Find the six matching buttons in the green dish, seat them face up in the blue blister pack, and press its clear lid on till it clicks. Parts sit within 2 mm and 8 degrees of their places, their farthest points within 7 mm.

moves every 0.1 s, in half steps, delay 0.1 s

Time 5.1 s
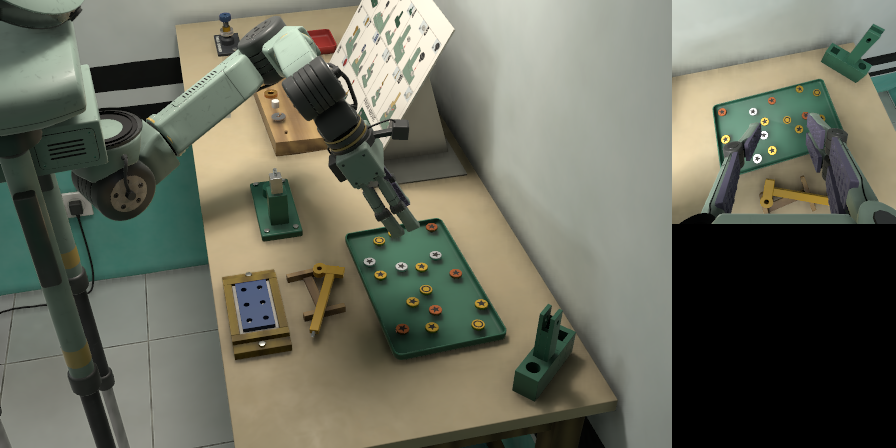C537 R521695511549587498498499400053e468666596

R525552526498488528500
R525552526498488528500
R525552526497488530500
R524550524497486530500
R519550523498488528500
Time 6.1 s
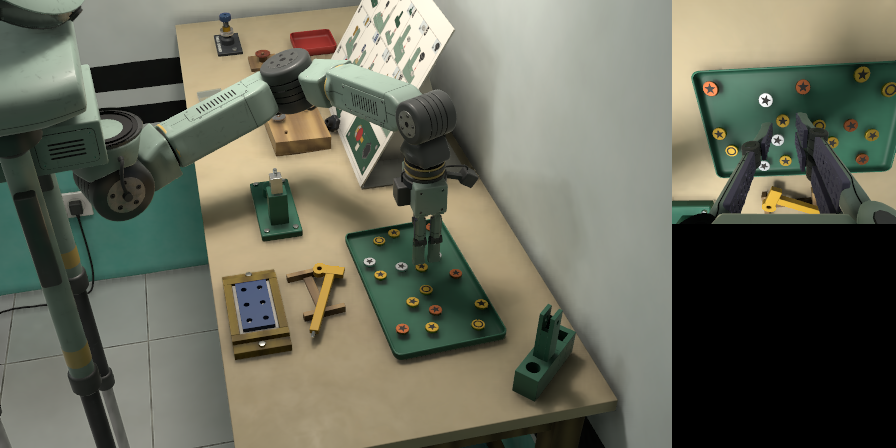C537 R531721521501600500520500402029e477679591

hold
hold
hold
R500516503
R502532504
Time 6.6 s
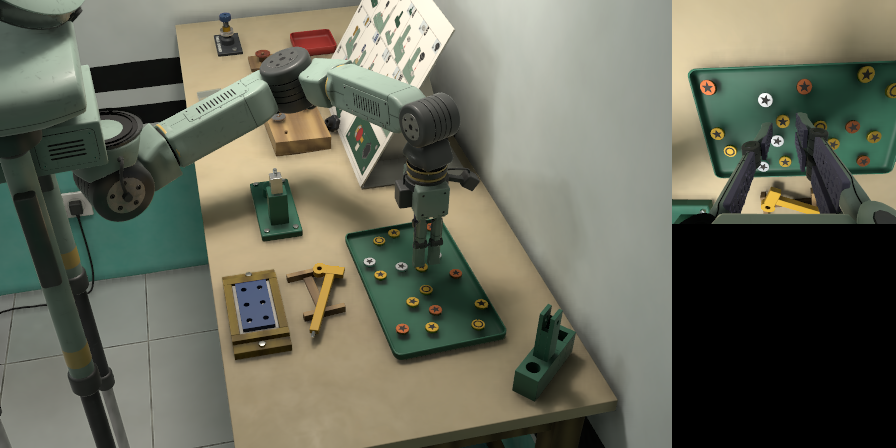C537 R531722521500600500520500402029e477679591

R502530504
R501520501
R500512500
hold
R500502500
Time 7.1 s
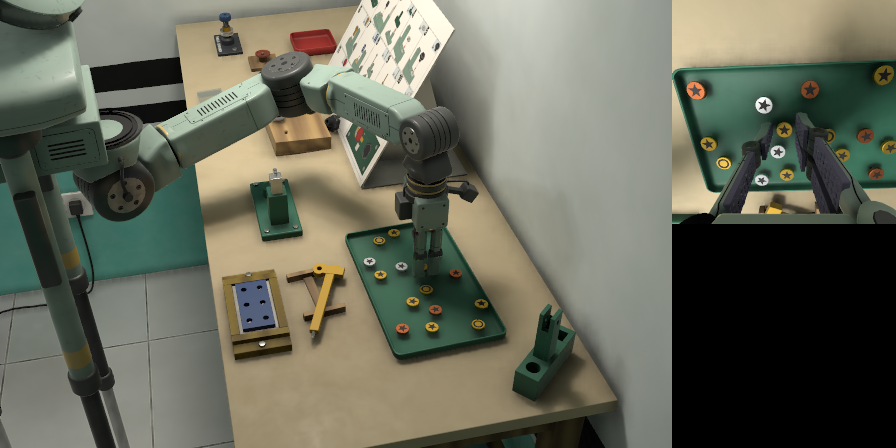C537 R532728522500600500520500402029e477682592

R500502500500500500487
hold
R500500500
hold
hold
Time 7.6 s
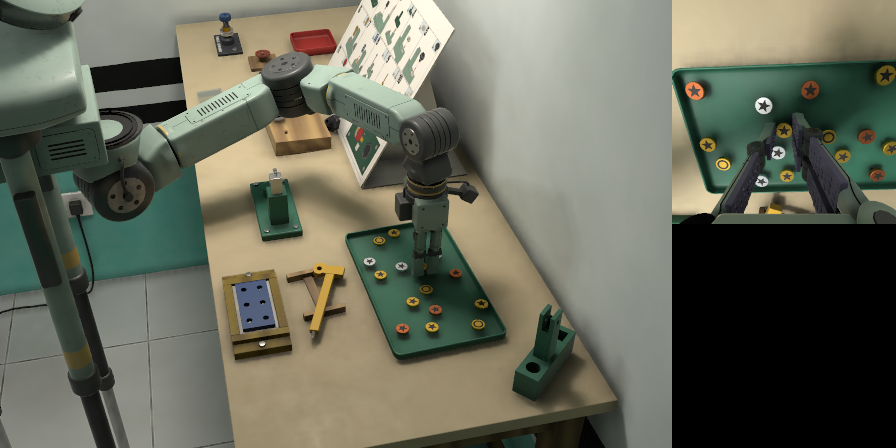C537 R532728522500600500520500402020e477682592

hold
R500496500
R500482500
R496464499
R475450488
R454450477
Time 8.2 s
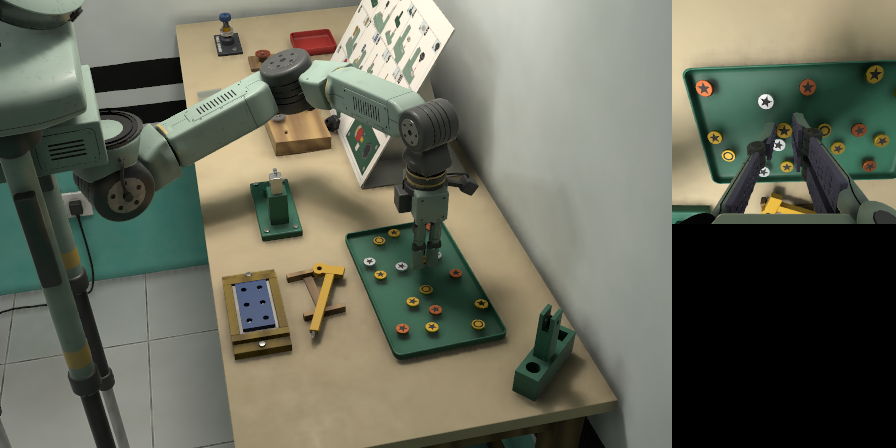C537 R531723522500600500520500402020e476680592

R428468467
R410488459
R406500455
R404502453e499492499
R404502453e501492493
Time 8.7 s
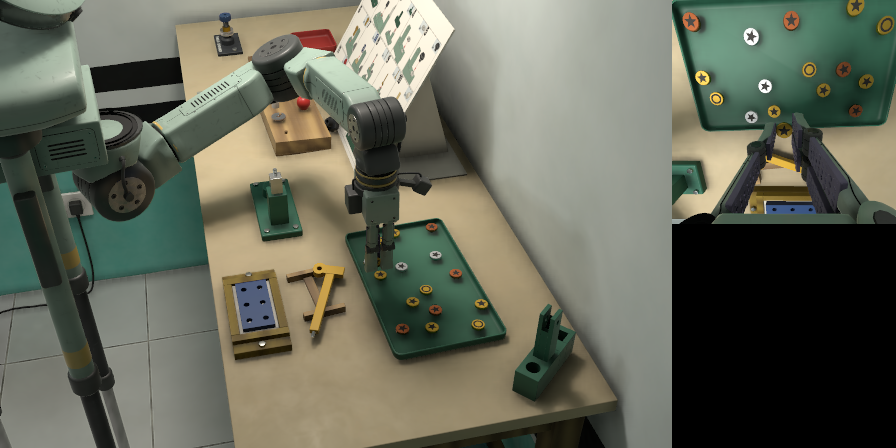C537 R509717511501600501520500402020e474674593

R404500453e504490487
R402500454
R402500454
R403502452
R403500452
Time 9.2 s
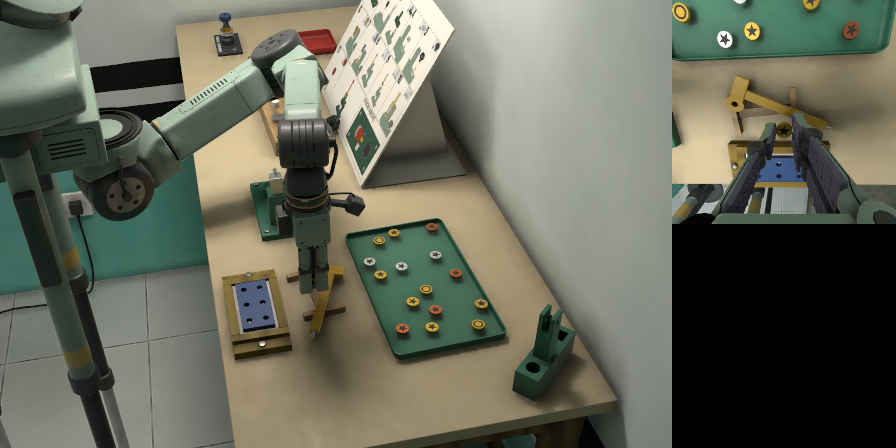C537 R483717499501600500520500402020e474669589

R406500455e519498455
R417504460e529518451
R439512469e522516461
R462516482e512506475
R484512494500500500500
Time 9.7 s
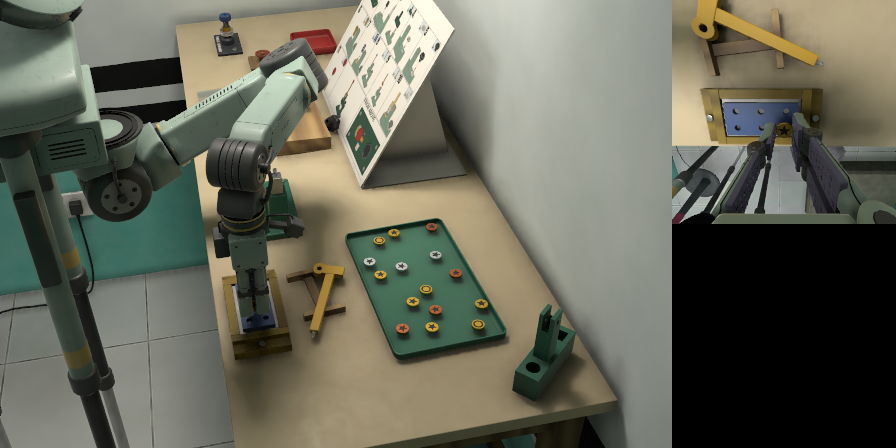C537 R462719489500600500520500402020e479668578

hold
hold
hold
R500502500
R501506499
R501510499499500501500
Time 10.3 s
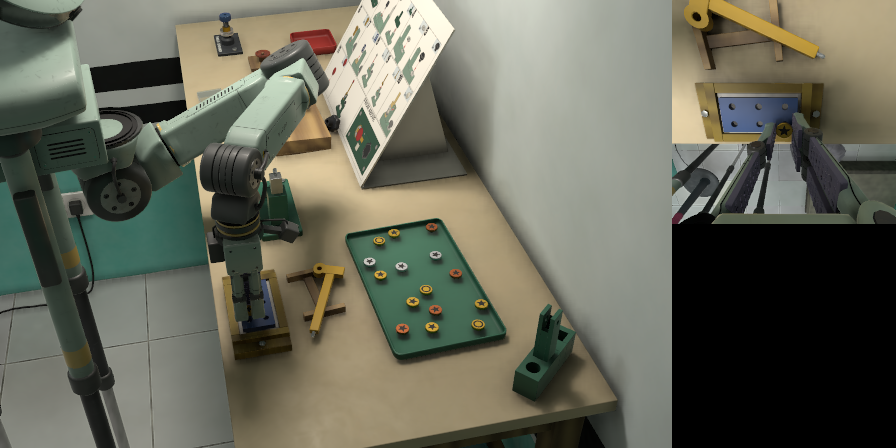C537 R461720489500600500520500402020e479669577

R501510499
R500510500
R500510500
R500512500
R500512500
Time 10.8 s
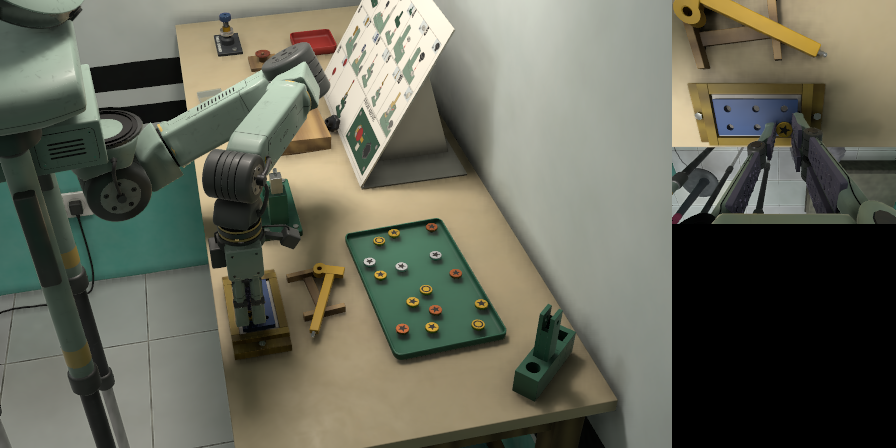C537 R461723488500600500520500402019e480670577

R500508500
hold
hold
R500500500500500500510
R500500500500500500505
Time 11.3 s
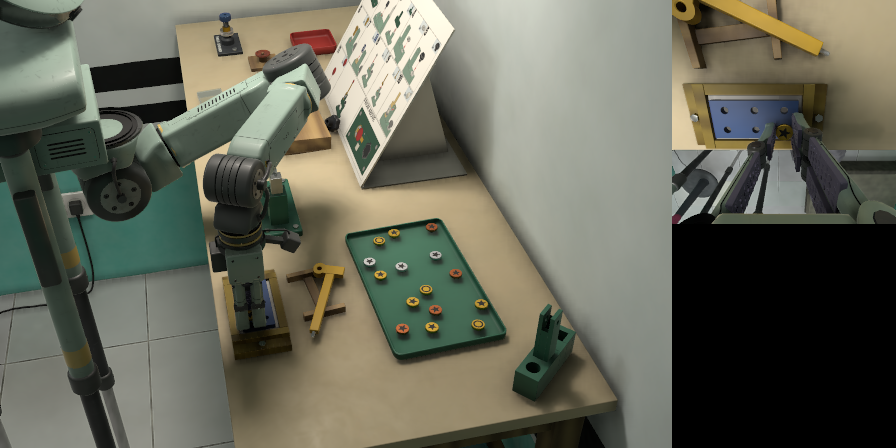C537 R461724488500600500520500402019e480670577

hold
hold
R500492500500498500500
R501478501500494500500
R512474511500488500500
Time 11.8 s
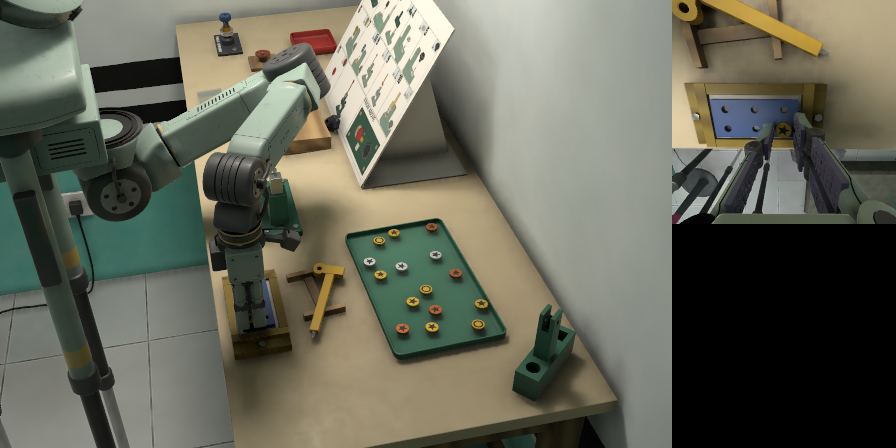C537 R461723488500600500521500402024e480670577

R530482527500480500500
R547492543500472500504
R556498554500466500500e477510558
R562500559500462500500e475512561
R564500561500464500500e471508555
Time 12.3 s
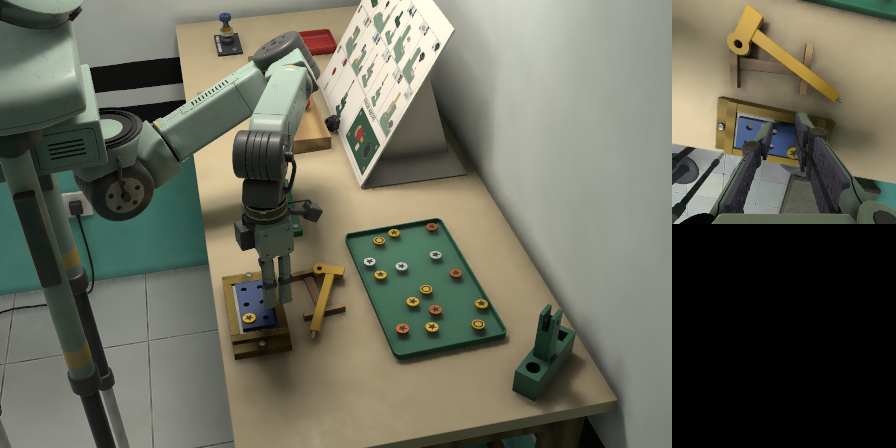C537 R474720500500600499547500412028e474670590

R562500559501464499500e471504549
R564500558501464499500
R565500559500464500500
R564500561500464500500
R562500559503464500500
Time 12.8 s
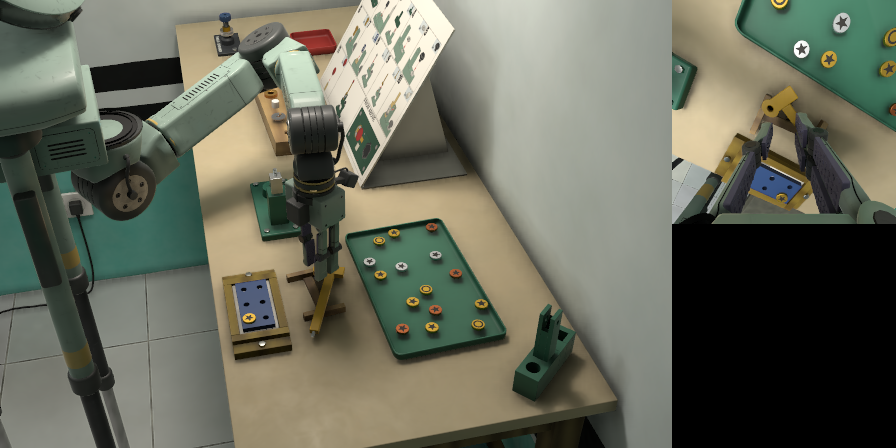C537 R490720515500600499571500430028e467671601

R562500559503464500500
R565500559501464499500
R565500559500464497500e484506521
R564500561501462499500e487506518
R562500559500462500500
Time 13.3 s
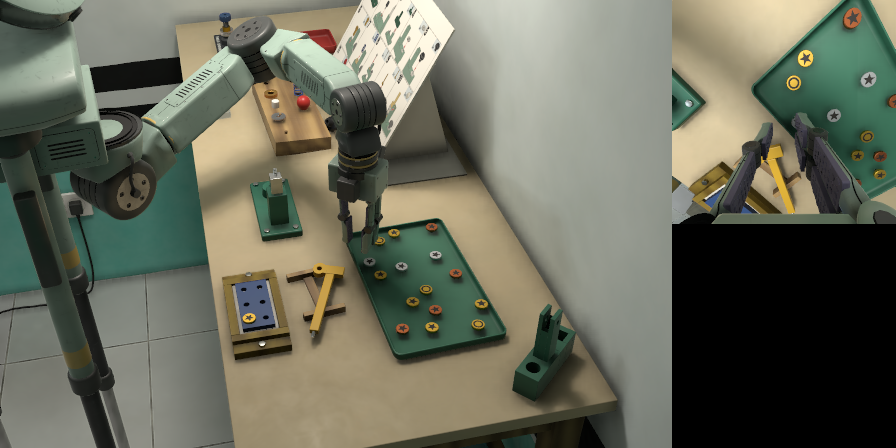C537 R508720532500600500592500461028e461672608

R559500557500464500500
R550502546501468499500
R537508534501474499500
R525514523501482499500
R515512513501490499500
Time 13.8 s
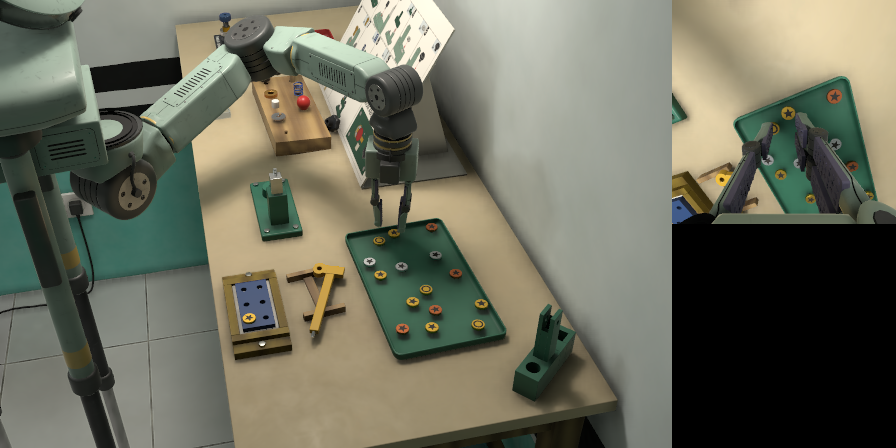C537 R520721544500600500599500487028e460672610

hold
R500502500
R500500500
hold
R500506500
R499520501
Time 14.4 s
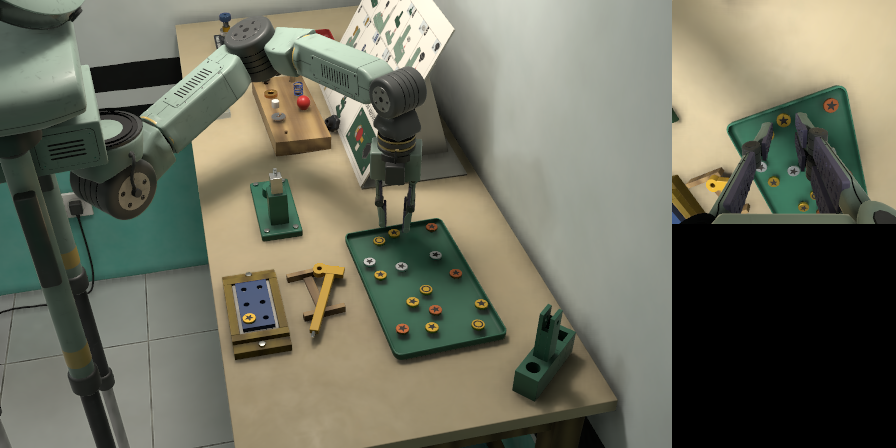C537 R521722545500600500599500489028e460672610

R499528501499500499500
R499524501
R500516500
R500510500
hold
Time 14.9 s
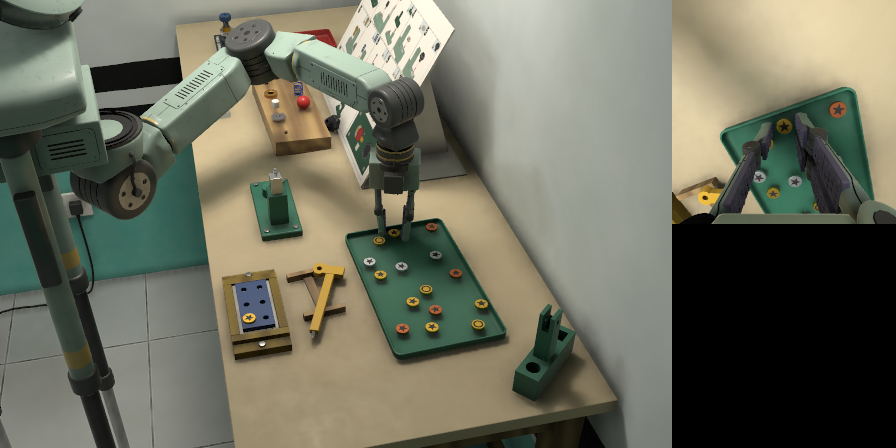C537 R521727545501600500599499489028e459674611

hold
R500500500500500500488
hold
hold
hold
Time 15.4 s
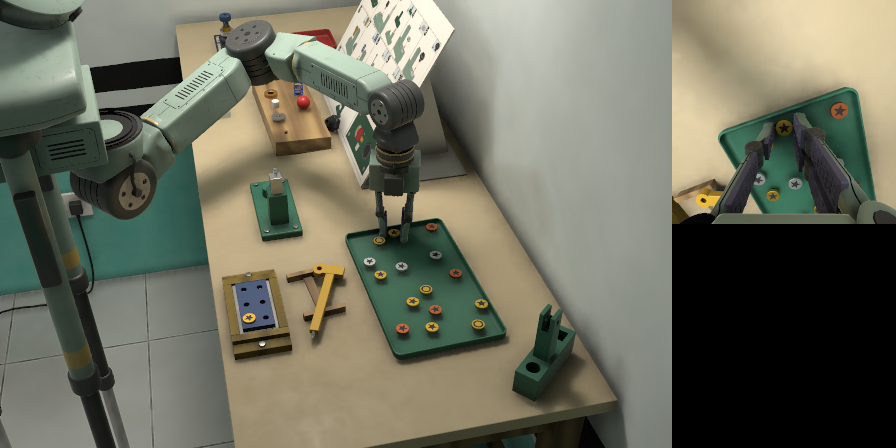C537 R521728545501600500599499489021e460675611

R500498500
R500482500500502500495
R499466499500506500500
R488454492500518500500
R478454483500530500500
